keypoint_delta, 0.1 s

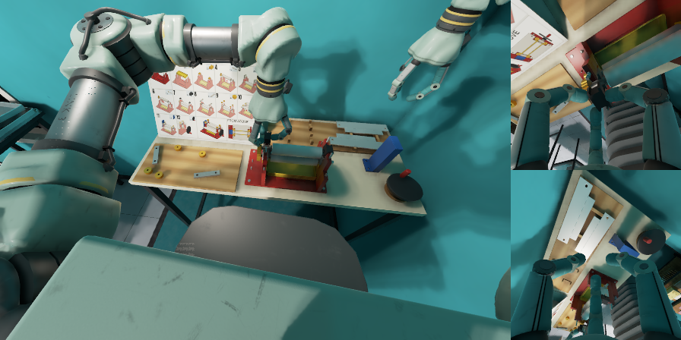R 419 280 458, 0 100 0, -12 0 -99, 36, tips 0 -26 147, 22 13 146, -23 13 147. L 28 360 358, -2 100 1, 99 2 -12, 26, tips 0 23 133, 17 -10 132, -17 -10 132. Base. Camera 511, 0 83 56, 100 0 0

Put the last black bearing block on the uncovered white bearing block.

R499500500502499504501499496t500499500i500500500m500500500 L500505500497499502506500500t500498499i500501499m501502499 B500500500
